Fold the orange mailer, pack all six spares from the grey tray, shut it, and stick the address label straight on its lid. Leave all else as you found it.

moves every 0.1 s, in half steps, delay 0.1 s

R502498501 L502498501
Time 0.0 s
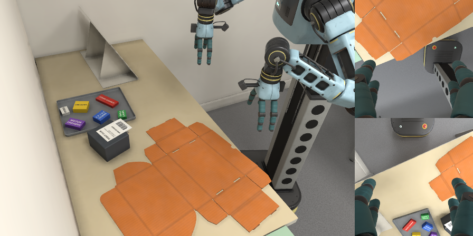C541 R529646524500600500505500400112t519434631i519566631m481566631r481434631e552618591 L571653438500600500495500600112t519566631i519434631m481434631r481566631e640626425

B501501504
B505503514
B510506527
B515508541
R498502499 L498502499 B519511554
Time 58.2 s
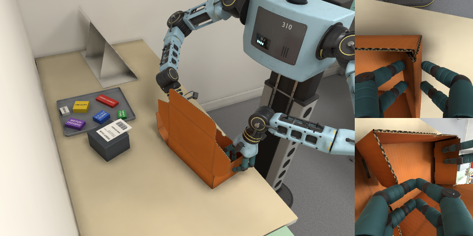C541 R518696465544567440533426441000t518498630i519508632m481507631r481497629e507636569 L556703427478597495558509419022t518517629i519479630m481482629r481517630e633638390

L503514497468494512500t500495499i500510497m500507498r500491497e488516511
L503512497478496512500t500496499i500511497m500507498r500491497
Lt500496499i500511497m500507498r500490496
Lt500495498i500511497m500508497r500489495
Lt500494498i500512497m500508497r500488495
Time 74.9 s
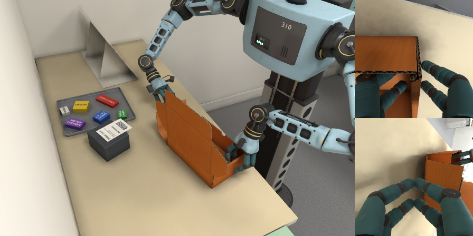C541 R498702506550557435535418455001t519491630i519509631m481508631r481492630e510622585 L558705427473594479560500420020t518518631i519481631m481482631r481518631e632641392

R542514448484500488500 L500502500t500495500i500504500m500504500r500495500
R542506448479500485500t500493499i500510499 Lt500495500i500504500m500504500r500495500
R541494450477500483500t500499500m500504500 L500502500t500500499i500504500m500504500r500495500
R539482453477500483500i500501500r500499500 Li500504500m500504500r500501500
R537472453479500485500 L500504500t500501500i500504501m500504501r500501500
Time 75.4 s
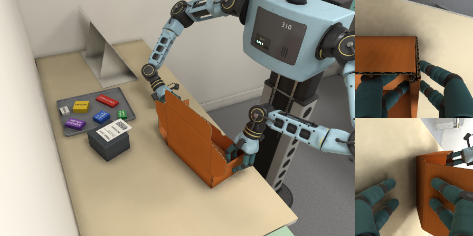C541 R505704496554546430528411464053t519465631i519534631m481533631r481467631e511630581 L557706427473594479560500420010t518512631i519487631m481487631r481512631e632641392

R538468455484500488500i500499500 Li500505500m500504500
R536468456t500501500 L502504499t500501500i500505500m500499500
R535470458e497498497 L502504499t500494497i500508496m500508496r500490496
R533474458i500499500m500499500e495496495 Lt500488495i500516492m500517492r500480491
R531482461e494498493 Lt500483492i500522486m500524486r500473486
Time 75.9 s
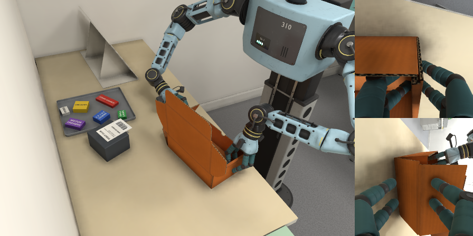C541 R511699487557534426521406473052t519466631i519534631m481533631r481466631e511633580 L557706427473594479560500420007t518514631i519491631m481490631r481514631e631641392

R532488463 Li500522487m500523487
R532492463 Lr500475487
R529494468m500501500
R521496476503500503500
R516494483511500510500
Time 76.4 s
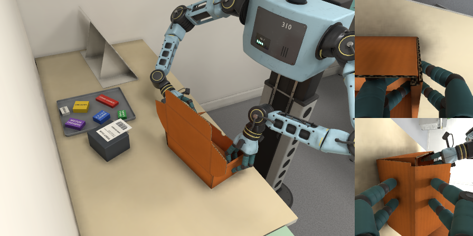C541 R517696480557534426521406473051t519466631i519533631m481532631r481466631e511633578 L557706427473594479560500420004t518512630i519492630m481492630r481512631e631641392

R515492486523500517500m500501500r500501500
R515492486534500526500
R514496484542500533500t499501500 L502500499
R511498487539500531500
R506500490527502524500
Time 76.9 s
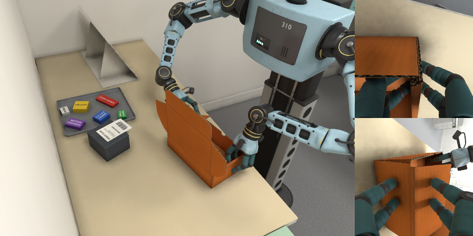C541 R520696477552554434533416457050t518467631i519533631m481533631r481467631e507627578 L557706427473594479560500420004t518512630i519492630m481492630r481512631e631641392

hold
Rt501500500
R502500499502500501500m500499500
R502500499
hold
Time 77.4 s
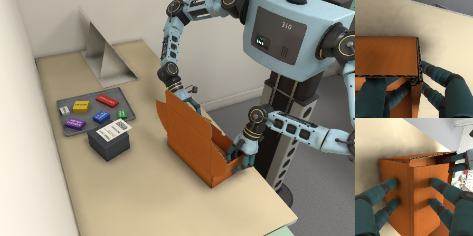C541 R520696476546564439539423449050t519467631i519533631m481533631r481467631e506626577 L557706427473594479560500420004t518512630i519492630m481492630r481512631e631641392

hold
R507506496518500514500t500511500m500500501r500511500 Lt500492497i500513494m500513494r500486494
R511512493539500529500t500512500m500500501r500512500 L502498501t500499500i500501500m500501500r500499500
R512518491553500544500t500512500m500499500r500513500 Lt500502500i500498500m500498500r500502500
R512518489558502555500t500503499i500490499m500489498r500506498 L502496501t500503500i500496500m500496500r500504500
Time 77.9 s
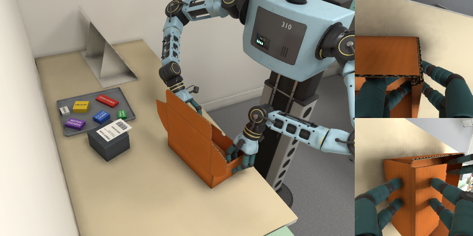C541 R521698476540576449547435439041t519477631i519533631m481534632r481476632e503625574 L557706427473594479560500420007t518514631i519491631m481491631r481514631e632641392

R510520489553504563500i500488499m500488498r500505498e469514421 Lt500506500i500490500m500490500r500506500
R506522492548506566500i500490498 L502494501t500507500i500490500m500490500r500506499
R503520495538508567500i500496499m500496499r500502499 L505488503t500506500
R501518498529510565500 L507482504t500501500r500502499
R500516500519510559500t500505499i500494500m500495500r500506499 L510466508r500500501
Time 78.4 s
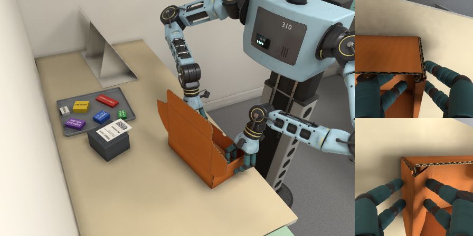C541 R521702476507596474561475425032t519477630i519525630m481523630r481479630e499628562 L558705427473594479560500420025t518522631i519481631m481481631r481520631e632641392

R501510502511508541500t500506499 L510468508
Ri500493499r500505499 Lr500499500
Rt500504500i500492499m500495499r500506499 Lm500500501
R501502502501500504500t500504499i500492498m500495498r500507498
R501502502t500504499i500491498m500494498r500508498
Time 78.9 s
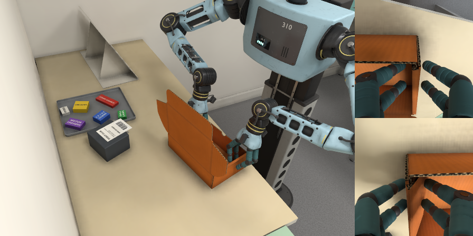C541 R521704476486597481561493421023t519483630i519522630m481519630r481483630e499632555 L559701428473594479560500420024t518520631i519480631m481480631r481520631e632640391

Rt500505499i500490498m500493498r500509497
R501500502500500500500t500505498i500488497m500492497r500510496
Rt500506498i500487496m500492497r500511496
Ri500487496m500491497r500512496
R501500502501500504500t500507497i500485495m500490496r500513495 L503494503
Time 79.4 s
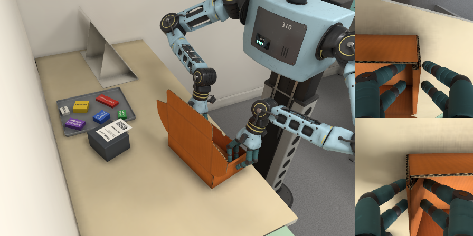C541 R521704476485597481561494421020t519484629i519520630m481517629r481485629e499633555 L559701428473594479560500420024t518520631i519480631m481480631r481520631e632640391

R500504500501502512500i500484495m500489496r500514494 L505484505
R501506502501502518500t500508497i500483494m500488496r500515494 L511468510
R501508502497502521500i500483493m500487495r500516493 L516448512
R501508504495502520500t500508497i500482493m500486494r500516492 L516446512
Rt500509497i500482493m500486494r500517492 L511460510
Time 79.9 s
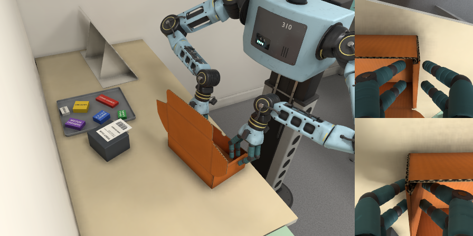C541 R520704476476595481561499421015t519486628i519518629m481515629r481486629e500634553 L561694430472594480560500420024t518520631i519480631m481480631r481520631e633638390

Ri500482493m500485493r500518491
Rt500509497i500481493m500484493r500519491
R501504502499500502500t500509496i500480492m500483492r500520490
hold
Rt500510496i500480491m500482491r500521489
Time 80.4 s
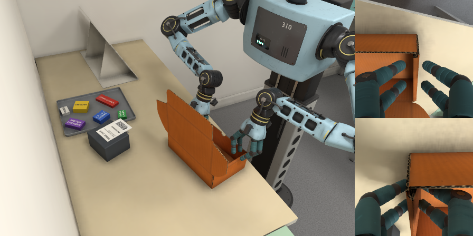C541 R520705476473594480560500420011t519488627i519515628m481513628r481488628e500635553 L561692430473594479560500420024t518520631i519480631m481480631r481520631e633638390

R502502499t500510496i500479490m500481490r500521488
Ri500479489m500480489r500521487
Rt500509497i500478489m500478488r500521488
Rt500509497i500477488m500477487r500521488 L501498502
hold
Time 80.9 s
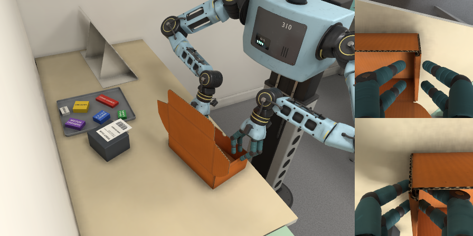C541 R520705476473594480561500420006t519491626i519513628m481513628r481491627e500635553 L561692430473594479560500420024t518520631i519480631m481480631r481520631e632638390

Ri500479489m500478488r500520488
Rt500508497i500480490m500480489r500519489
Rt500507497i500481490m500481489r500518490
Rt500506498i500482491m500482490r500517491
hold
Rt500508497i500479489m500479488r500520489 L499496502t500496500i500504500m500506499r500496500
R501502498t500510496i500477487m500476486r500522487 L477482514506500500500
R503502495498498501500i500476487 L450470530513502501500t500496501m500506500
R503504495i500476486r500523486 L412470550525504502500t500496500i500504500m500505500r500496500
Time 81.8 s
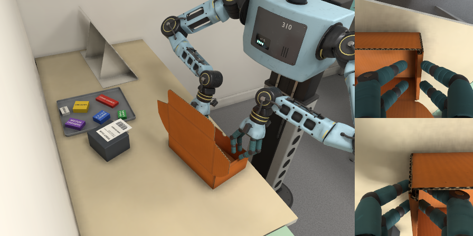C541 R520705476473594480561500421006t518491626i519513628m481512628r481491627e501635553 L558690432473594482560502420017t518517631i519483631m481485631r481516631e630639390

L383478566538506503500t500496500i500504500m500504500r500496500
L362488579549506504500t500495500i500504500m500505500r500496500
L353492586553508505500t500495500i500504500m500505500r500496500
L349494587555508506500t500495500i500504500m500505500r500496500
L353496586555508506500t500495500i500504500m500505500r500496500
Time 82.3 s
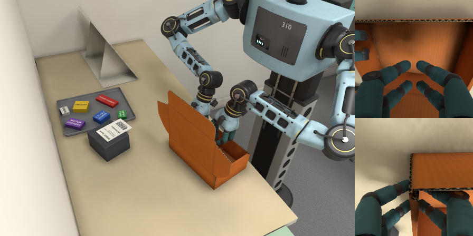C541 R520705476473594479561500421005t518491626i519512628m481512628r481491627e501635552 L533688447472595510557525422005t518510631i519489631m481492631r481511631e611644398

L366504582549506506500t500495500i500504500m500504500r500496500
L384514578539504506500t500496500i500504500r500496500
L412524566524502506500i500504500r500496500
L440532555t500499500i500501500r500499500
Rm500476485 L468532535t500496498i500505498m500507497r500495498
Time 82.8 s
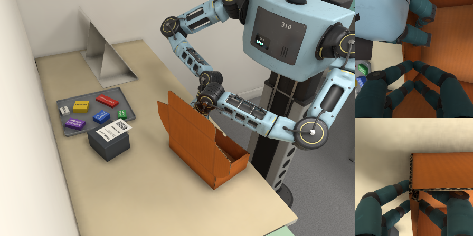C541 R520705476473594479561500421005t518491626i519512628m481512628r481491627e501635552 L513690460471590533554544428000t518506632i519492631m481494632r481508631e598646407

L486530518t500495498
L499526504
L505524497501500502500i500505498r500495498
L508528492t500496498i500507497m500509496r500491496
L508532492i500508497m500510496
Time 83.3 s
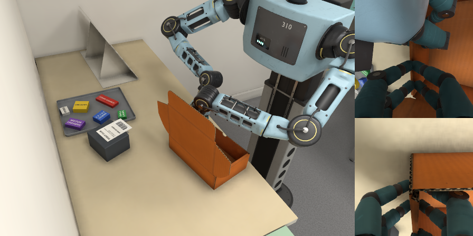C541 R520705476473594479561500421004t518491626i519512628m481512628r481492627e501635552 L510694463469589534553546429000t518502630i519493631m481495631r481507631e596648411

Lm500510496
Rt501508497i499478487m499476485r499521487
hold
hold
Rt500503500i499484491m499483490r499515492 L507532494
R501502498t500500501i499489494m499488493r499510495 L508536492
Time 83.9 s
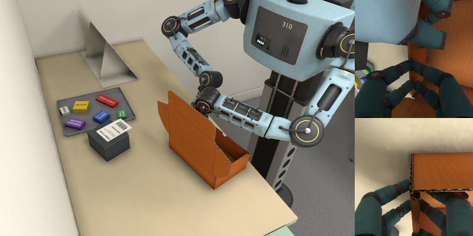C541 R520705476473594479561500421003t519492626i519511628m481511628r481492627e501635552 L510694463468588535552547429000t518501629i519491631m481493631r481506630e597648411

Rt500498502i499493496m499491495r499507497 L510538489
Rt500497502i499496498m499494497r499505499 L511540487
Ri499498499m499496497r499503499 L510540489t500498499
Rt500498501i499500500m499497499r499502500 Lr500495498
Rt500500499m500499500
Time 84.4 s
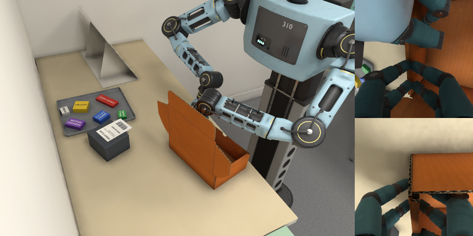C541 R521706476473594479561500421008t519488629i519512627m481512627r481490628e501635552 L511694462467587536552549429000t518501629i519488632m481490632r481503629e598649410

R499502498m500501500r500502499 L507538494
Rt500505499i500495499m500495499r500507498
Ri500496500m500495499 Lt500500501i500510497m500512497r500500499
Rt500503500m500496499r500506499 Lt500499500i500512496m500514496r500498499
Lt500498499i500514495m500515495r500497498
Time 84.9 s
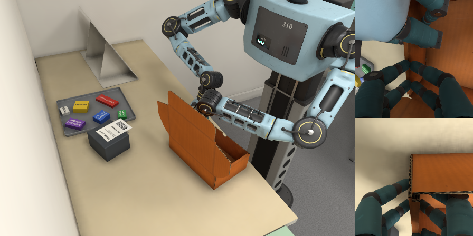C541 R521706476473594479561500421006t519489629i519512628m481512628r481490628e501636552 L511695462467587536552549430000t518501629i519487632m481489632r481503629e598649410

R499502498t500504499i500494498m500494498r500508497
R499500498t500507498i500490496m500490496r500512495 L505538495
R500496500t500507497i500489495m500489495r500513494 Lr500497499
L507540494t500501501i500511497m500512497r500501501
L507534494
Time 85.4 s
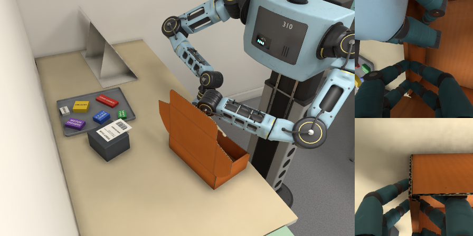C541 R521706476473594479561500421005t519490629i519511629m481512628r481491628e501635552 L511695462466587536552549430000t518500629i519487632m481489632r481502629e599649410

L505506495t500499499i500514495m500515495r500497499
L509470494493500489500m500517494
L532438481482500480500t500498499m500517494
L565412464470500471500e480450462
L603414444457500462500t500499500i500507497m500509496r500499499
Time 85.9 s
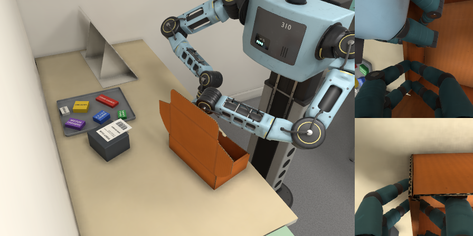C541 R520705475473594479561499421005t519490629i519511629m481512628r481491628e501635553 L513690460472590533554543428000t518502630i519490632m481493632r481504630e597646407

L625434426450500457500t500499500m500507497
L635458407454498458500r500498499
L635474392462498464500t500499499
L632490379473498474500t500499499i500506497
L630500371483500482500
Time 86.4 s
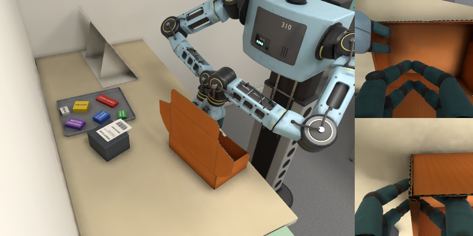C541 R520705476473594479561499421005t519490629i519511629m481512628r481491628e501635553 L534680447492599508561511421000t518503630i519490632m481494632r481506630e600639399

L627506368
L624510364t500499500m500506497
L621512363497500495500r500498499
L619514364
L612512374t500499499
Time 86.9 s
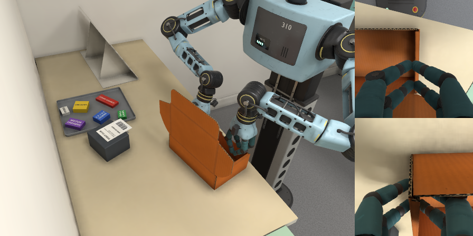C541 R521705476473594479561499421005t519490629i519511629m481512628r481491628e501635553 L557681421499600501561502421000t518503630i519490631m481494632r481507630e626632387

L602510385r500497498
L584508404i500505498m500505498
L567506423
L545504451
Lm500504498
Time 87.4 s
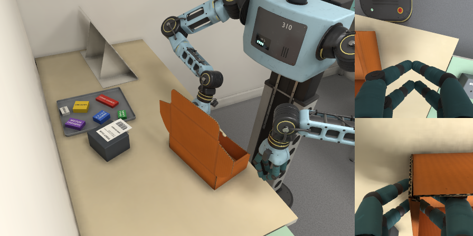C541 R521705475473594479561500421005t519490629i519511629m481512628r481491628e501635553 L576683398500600501561501421000t518503630i519491631m481495631r481508630e652618385

L510500491
Lt500499500
Lr500497499
hold
Lt500500499
B501494505
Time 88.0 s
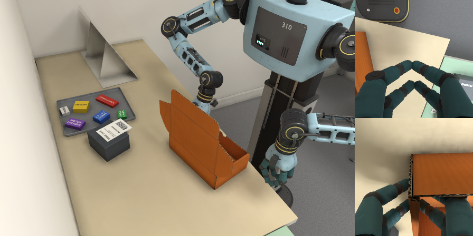C541 R521705475473594479561500421005t519490629i519511629m481512628r481491628e501635553 L578683396500600500561500421000t518504630i519491631m481495631r481508630e653617385

B502483514
Lt500499500 B503469525
R496502507500500500500 B505458534
B507448541
B508440548
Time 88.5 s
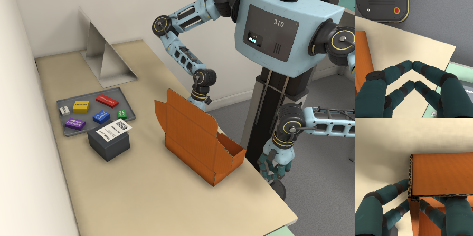C541 R514705478475594477567500426005t519490629i519511628m481512628r481491628e490635554 L578683404500600500567500426000t518504630i519491631m481495631r481508630e653617396

B509435552
B510433555
B510433554
B509435552
B508440548
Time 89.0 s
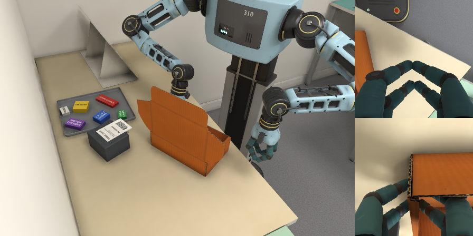C541 R493705484480594472581500441005t519490629i519511628m481512628r481491628e453636553 L571683424500600500581500441000t518504630i519491631m481495631r481508630e646617434

B507448542
B505458534
B503470524
B502483514
hold
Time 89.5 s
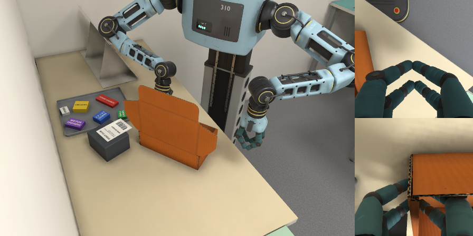C541 R482705486483594470587500450005t519490629i519511628m481512628r481491628e436636549 L566683434500600500587500450000t518504630i519491631m481495631r481508630e640617451

hold
Ri500488494m500490496r500512495
R501498502 Lm500503498
hold
hold
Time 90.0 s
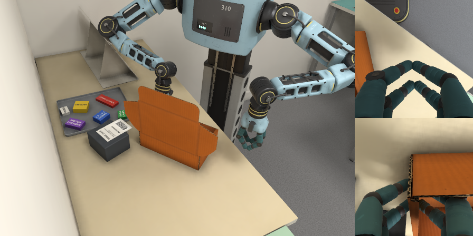C541 R483705485483594470587500450005t519490629i519511628m481512628r481491629e435635549 L566683434500600500587500450000t518504630i519491631m481495631r481508630e640617452

hold
hold
R501498502t500505498i500491496m500491497r500509496
R501494502t500502500i500497499m500497499r500504499
R501474502t500499500i500501500m500501500r500499500
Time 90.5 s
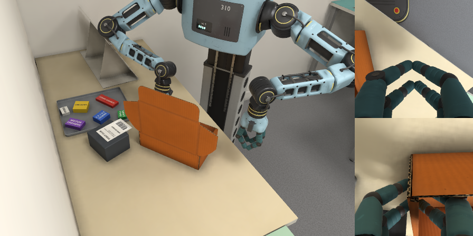C541 R483705485483594470587500450005t519490629i519511628m481512629r481491629e435635549 L566683434500600500587500450000t518504630i519491631m481494631r481508630e640617452

R499450498t500497500i500503500m500503500r500497500
R491412473t500495500i500504500m500504500r500495500
R474388455504500499500t500482501i500518501m500518501r500480501 Lm500504498
R426398472511500493500t500472502i500528502m500528502r500471502
R376428509518502489500i500524502m500523502
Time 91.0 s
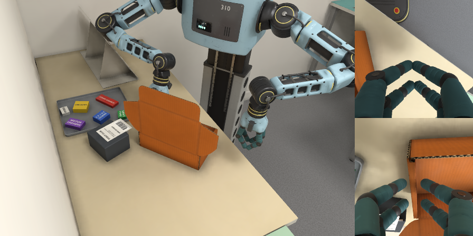C541 R481692481483594471587500450029t519477630i519522630m481523630r481479630e433632548 L566683434500600500587500450000t518504630i519491631m481495631r481508630e640617452

R344462559523502486500r500484501
R332484593525502485500t500495500
R328496594527502485500
R326504578527504485500
R329512557527504485500i500501500
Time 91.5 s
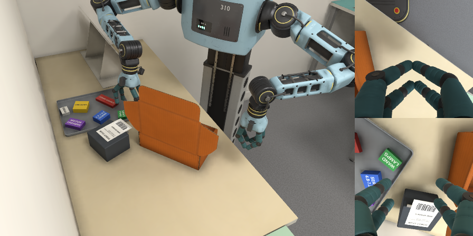C541 R448686494493599488586500449067t519458631i519541631m481541631r481458632e426615571 L566683434500600500587500450000t518504630i519491631m481495630r481508630e640617452

R339524542523506486500
R374544524518508489500
R412560512511510493500e499510480
R453552504
hold
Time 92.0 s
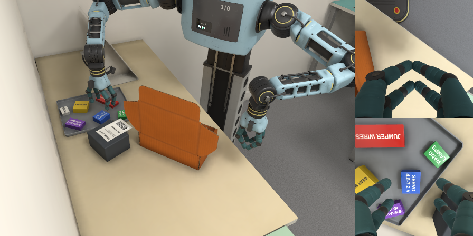C541 R425694500501600500584499445067t519458631i519542631m481541631r481458632e426614572 L566683434500600500587500450000t518504630i519491631m481495630r481508630e640617452

R494514500
hold
hold
hold
R502522499t500504500i500496500m500497500r500504500 Lr500498499
R504544499i500494500m500495500r500505500
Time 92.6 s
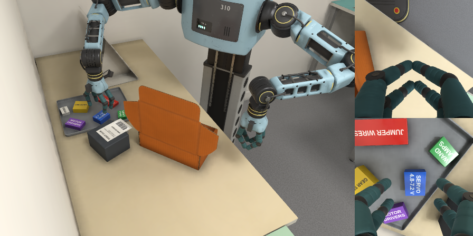C541 R424696499500600500583500445067t519458631i519542631m481541631r481458632e426615571 L566683434500600500587500450000t518504630i519491631m481495630r481508630e640617452

R504566499i500497500m500497500r500503500
R504572499t500505499i500493499m500493499r500507499
R502566501t499500500i500501500m500500499r500500499 Lr500497499
R502554501t500499500i500501500m500501500r500499500
R502534501
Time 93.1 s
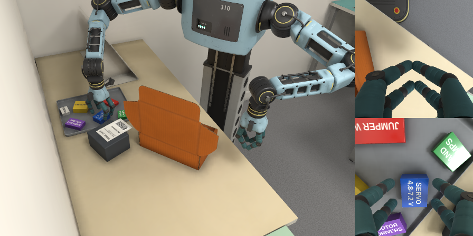C541 R424708499501600500583500445057t519463631i519536631m481536631r481464631e427620567 L566683434500600500587500450000t518504630i519491631m481495630r481508630e640617452

R502518501t500499500
hold
hold
hold
Rt500506500i500494500m500494500r500506500
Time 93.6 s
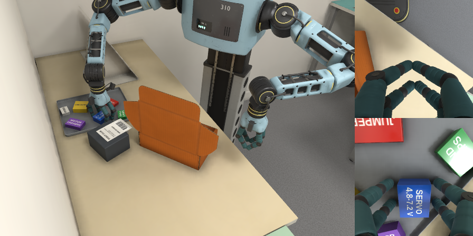C541 R424711499500600500583500445059t519462631i519538631m481538631r481462631e427621567 L566683434500600500587500450000t518504630i519491631m481495630r481508630e640617452

Rt500512500i500488500m500488500r500512500
R501502502t500512500i500488500m500488500
Rt500512500i500488500m500488500r500512500
Rt500501500i500499500m500499500r500506500
Rt500505498i500492498m500493498r500506498
Rt500509497i500485496m500486496r500512496
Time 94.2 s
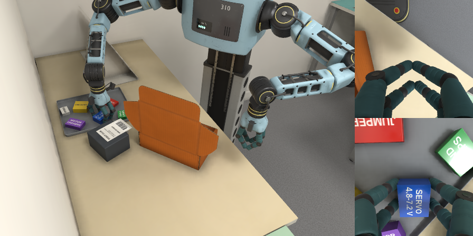C541 R424711499500600500583500445041t519472631i519529631m481529631r481471631e427621567 L566683434500600500587500450000t518504630i519491631m481495630r481508630e640617452

Rt500512497i500481495m500481495r500516496
hold
R501502502m500483495r500515496
R501498502
R501480502
R501452502
R501410502500498500500
R508380500500494500500
R544378485500490500500
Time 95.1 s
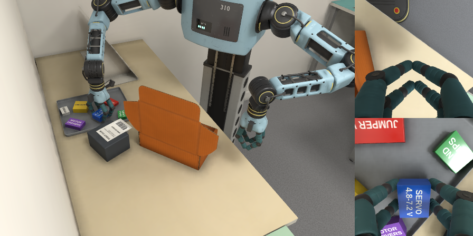C541 R424706499500600500583500445041t519472631i519529631m481528631r481472631e427619569 L566683434500600500587500450000t518504630i519491631m481495630r481508630e640617452

R586396465500486500500
R626430444502488499500e496506445
R653460429502490499500e500522413
R666480422
R673488418500496500500
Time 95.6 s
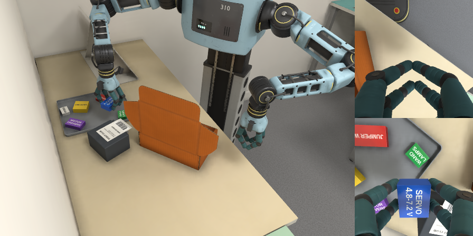C541 R443688490500600500587500451041t519472631i519529631m481528631r481472631e426617561 L566683434500600500587500450000t518504630i519491631m481495630r481508630e640617452

R673490418500496500500
R675492417
R673494418498496499500e560538356
R670506421498496499500e573534361
R639542429
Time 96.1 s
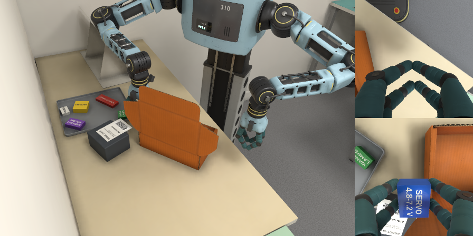C541 R476687474500600500588501453041t519472631i519529631m481528631r481472631e435625534 L566683434500600500587500450000t518504630i519491631m481495630r481508630e640617452

R603584442
R558612460
R524618475
R503600487
R494578493
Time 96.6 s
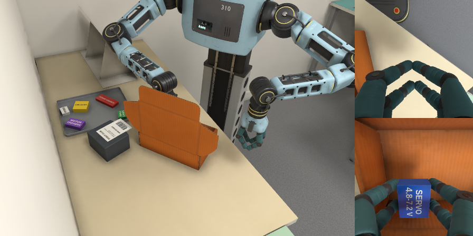C541 R492703464500600501589501454041t519472631i519529631m481528631r481472631e447634523 L566683434500600500587500450000t518504630i519491631m481495630r481508630e640617452

R493550498
hold
R497510503
hold
hold
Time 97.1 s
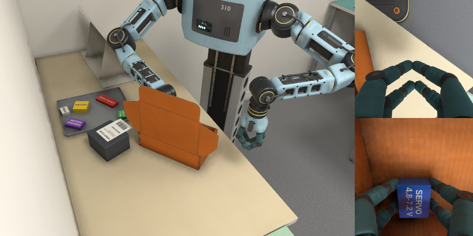C541 R491711463500600500589500454041t519472631i519529631m481528631r481472631e448636523 L566683434500600500587500450000t518504630i519491631m481495630r481508630e640617452

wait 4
R499498502
hold
hold
R499498502t500506499i500491498m500492498r500508498
R499492502t500501500i500501500m500501500r500501500
R499472504t500498500i500502500m500502500r500498500
R502444508t500496500i500504500m500504500r500496500
